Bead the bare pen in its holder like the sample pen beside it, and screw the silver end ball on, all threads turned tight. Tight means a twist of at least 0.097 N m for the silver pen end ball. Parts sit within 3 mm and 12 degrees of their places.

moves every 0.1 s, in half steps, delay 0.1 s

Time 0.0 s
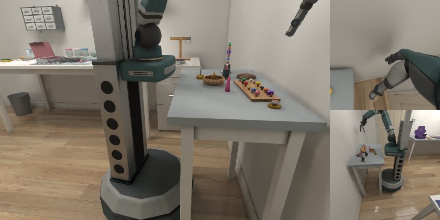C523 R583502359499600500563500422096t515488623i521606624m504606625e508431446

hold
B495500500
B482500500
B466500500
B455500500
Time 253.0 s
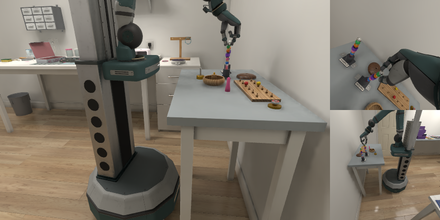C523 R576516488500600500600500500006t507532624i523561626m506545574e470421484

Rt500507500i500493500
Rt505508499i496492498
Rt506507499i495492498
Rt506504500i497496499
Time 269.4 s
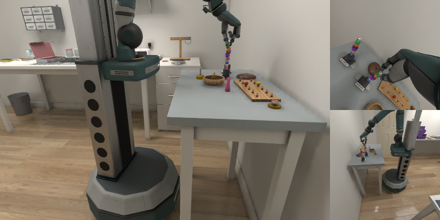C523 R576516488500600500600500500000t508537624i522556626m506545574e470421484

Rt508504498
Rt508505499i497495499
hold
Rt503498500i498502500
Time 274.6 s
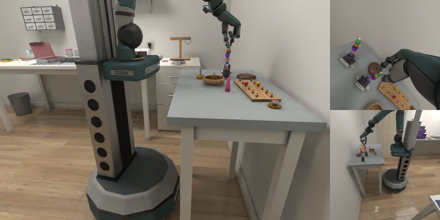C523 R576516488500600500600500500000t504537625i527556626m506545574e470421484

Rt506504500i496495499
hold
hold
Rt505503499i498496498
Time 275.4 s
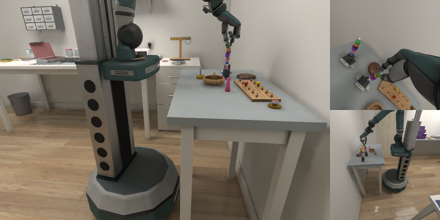C523 R576516488500600500600500500000t507537624i523556626m506545574e470421484

hold
Rt500499500i500501500
Rt498497500i502503500
Rt497497500i503503500
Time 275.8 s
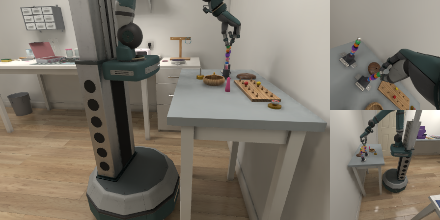C523 R576516488500600500600500500000t508536625i522557626m506545574e470421484

Ri503502500
Rt497500500i503500500
Rt497502500i503498500
Ri503498500
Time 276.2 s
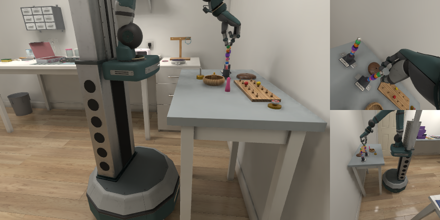C523 R576516488500600500600500500003t504534625i526559626m506545574e470421484

Rt500504500i500497500
Rt503505499i497495499
Rt506507499i495493498
Rt507505500i496494499
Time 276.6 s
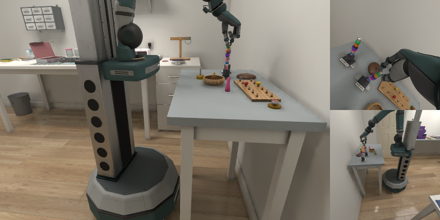C523 R576516488500600500600500500000t504538624i526555626m506545574e470421484

Rt506503500
Ri498496499
hold
hold
hold
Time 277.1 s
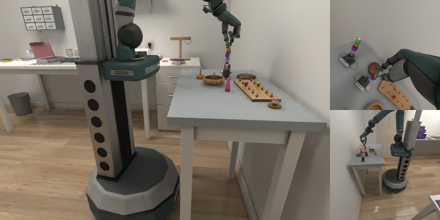C523 R576516488500600500600500500000t507539624i524555626m506545574e470421484

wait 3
Rt504505499i499495498
Rt501502499i500497498
Rt498498500i503501500
Rt496496500i504503500
Rt498495500i501504500
Rt503494500i497505500
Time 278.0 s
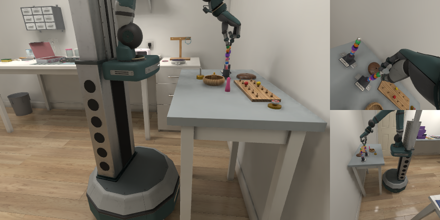C523 R576516488500600500600500500000t505537624i526556626m506545574e470421484

Rt508494500i492505500
Rt510495500i490504500
Rt499501500i501500500
Rt502500500i498501499m500499500
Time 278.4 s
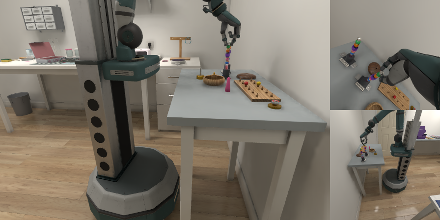C523 R576516488500600500600500500007t511531624i520562626m506545574e470421484

Rt503499500i497501499
hold
Rt503497501i497504501
Rt501489502i498514502
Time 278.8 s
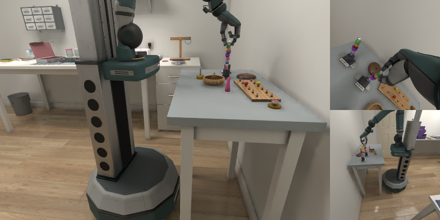C523 R576516488500600500600500500008t514530624i517563625m506544574e470421484

Rt501478502i499525502
Rt500466499i499528500
Rt501471498i501523498
Ri501516497
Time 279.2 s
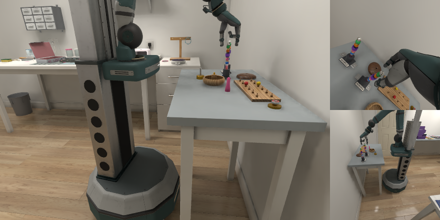C523 R576516488500600500600500500041t515509627i515587628m506544574e470421484

Rt500490497i500511497
Ri500507498
hold
hold
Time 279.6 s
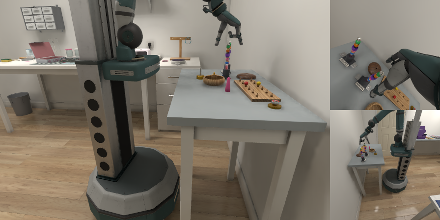C523 R576516488500600500600500500069t515490623i515604624m506544574e470421484

R500502500494492501500t500515501i500489501
R500502500490486503500t500518498
R502502502489482505500t500516494i500487500
R502502502489482505500t500513486i500487489
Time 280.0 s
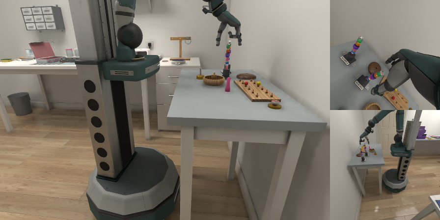C523 R576516488499600496600501505054t515500624i515596625m506544574e470421484

R500504502489482505500t500511486i500486484
R500504500489480505500t501513489i501489484
R502502500489480505500t501513495i501490492
R502502502489480505500t501508498i501490498
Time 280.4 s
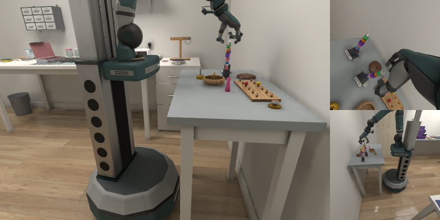C523 R576517488496599487598506519030t516516609i516579610m506544574e473421484

R500502502489480505500t501505499i501495499
R500504502489482505500t500500499i500495500
R500504502490482503500t500499500
R500504502489480505500t500500501i500498500
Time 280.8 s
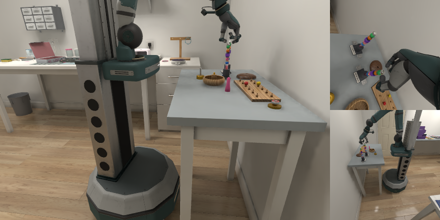C523 R576518488495597478594512532017t517525606i517570607m506544574e475421485

R500502500489480505500t500501500i500498499
R502502500490482505500t500505499i501494498m500500497
R500502502490482505500t500501499i500500501m499500500
R500504502490480505500i500502501m500500501
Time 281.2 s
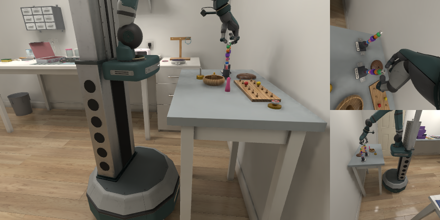C523 R576518487495595470588519543014t517526606i517566607m506544574e477422485

R500504502490480503500
R500504500490482503500
R500502500494488503500
hold
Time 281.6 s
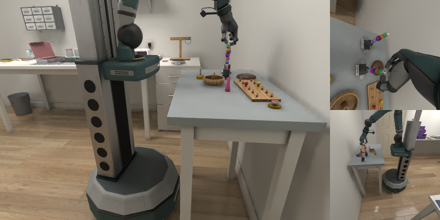C523 R577519488497592462580525554015t517526606i517568608m506544574e478422485

hold
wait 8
Rt501504501i501495500
hold
Ri500495500
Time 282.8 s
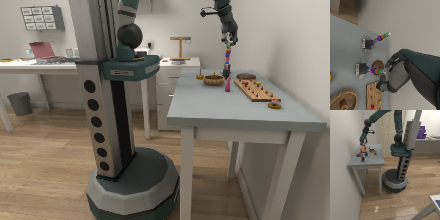C523 R577519488497592461579526555014t517526606i518567608m506544574e478422485

Rt500503500i500495500
Ri500495500
Rt500498500i501495500
Rt500496500i501495500
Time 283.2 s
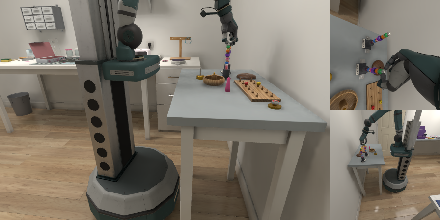C523 R577519488497592461579526555006t517531607i518561608m506544574e478422485

Ri501495500
Ri500495500
Ri500495500
Rt500506498i500496497m500500499
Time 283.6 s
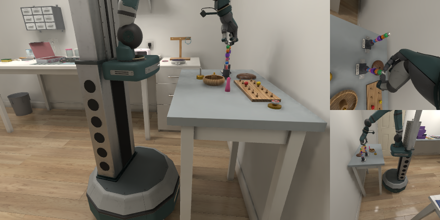C523 R577519488497592461579526555007t517527607i519555608m506544574e479422485

Rt501513495i502491493m500500497
Rt502519491i504486488
Rt502518490i504482486m500500497
Rm500500497
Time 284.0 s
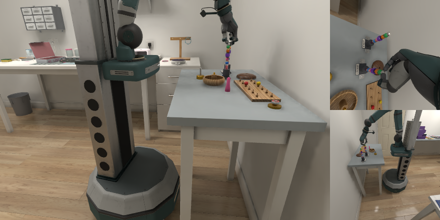C523 R577519488497592461579525555003t517532607i518556609m506544572e478422485

Rt502516490m500500497
R500502498504506502500m500500497
R500502498510520501500m500500497
R502502498514530500500
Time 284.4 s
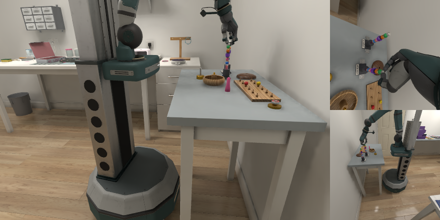C523 R577518488497592462580525554002t517532607i519556609m506544569e478422485

R500502496516534500500i504480484m500500497
R500504496516534502500
R500504496516534502500m500500497
R502504496516534500500
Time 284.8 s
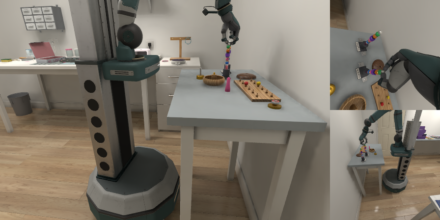C523 R576519488489596474591521537002t518533607i519556609m506544565e479422485

R500504496516532500500
R498504496516532500500m500501499
R500504498516534500500
R500504498516534500500
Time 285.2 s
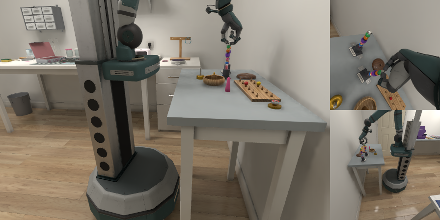C523 R576519487484598488597518516002t518533607i519556609m506544563e478422484

R500504496516534500500
R500504496516534500500
R498504496516534500500
R498504496516532500500
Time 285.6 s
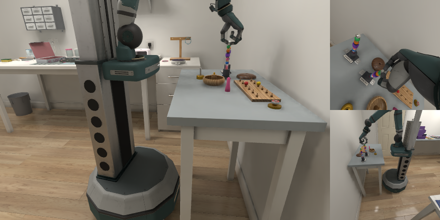C523 R576519488483598504598517494002t518533607i519556609m506545563e478422484

R498504496516532500500
R500504498516534500500
R498504498516534500500
R498504496516532500500
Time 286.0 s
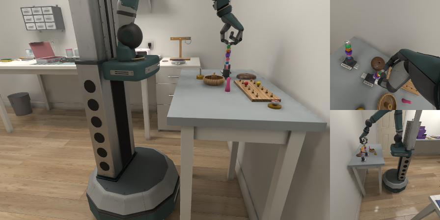C523 R576519488486597519594519472002t518533607i519556609m506545563e477422484

R498502496516532500500
R498502498516532500500
R498502498516532500500
R498502498512524501500
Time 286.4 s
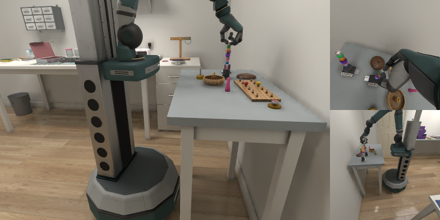C523 R576519488493594533585523453002t518533608i519556609m506545563e476422484

R500502500506512499500
hold
hold
Rt501513493i503485490
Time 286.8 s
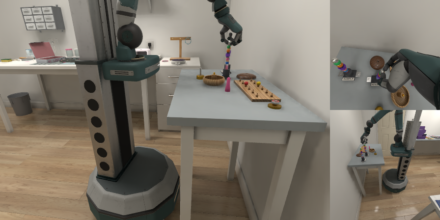C523 R576519488497592539580526445002t518532608i519556608m506545563e475421484

Rt500504497i501494497
Rt500499500i500501500
Rt500496500i500503500
Rt500494500i500506500
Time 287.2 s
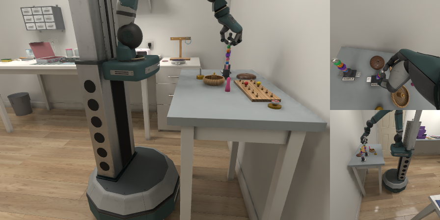C523 R576519488497592539580526445003t518532608i519556609m506545563e475421484

Rt499491500i499513499m500499505
Rt499497499i498509499m500498507
Rt499500499m500499509
R500500500500498500500
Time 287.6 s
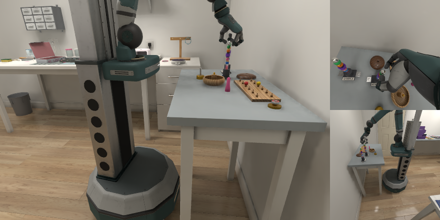C523 R576519488497592539580526445015t518524607i518567608m506543567e475421484

R500498500494488501500m500501504
R502498500488476501500
R502498502484468500500t500501500
R502500502484468500500m500500501
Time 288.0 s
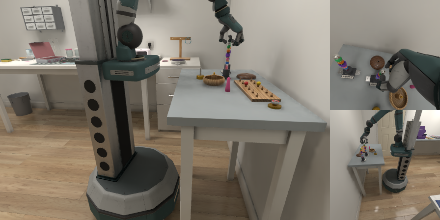C523 R576519488493594534584524452014t517526607i517567608m506544573e476422484

R502498502484468500500
R502498504484468502500
R502500504484468502500
R500500504484468500500
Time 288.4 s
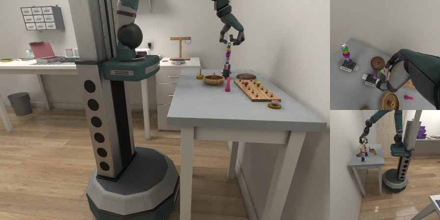C523 R576519488486597521594519471013t517527607i517567608m506544574e477422484

R500500504484468500500
R500500504484468500500
R502500502484468500500
R500500502484468500500
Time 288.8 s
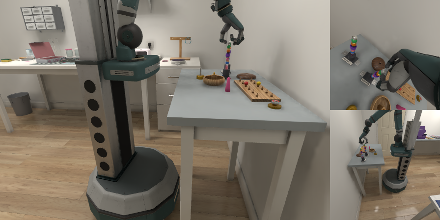C523 R576519488483598505598517492013t517527607i517567608m506544574e478422484

R500500504484468500500
R500498504484468500500
R500498504484468500500
R500500504484468500500
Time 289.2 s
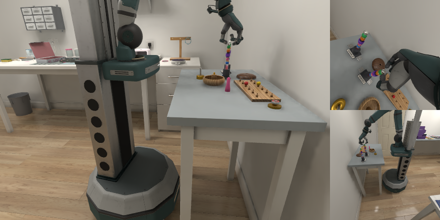C523 R577519487484598490597518514013t517527607i517567608m506544574e479422484

R500500504484468500500
R500500504484468500500
R500500504484466500500
R500500504484466500500
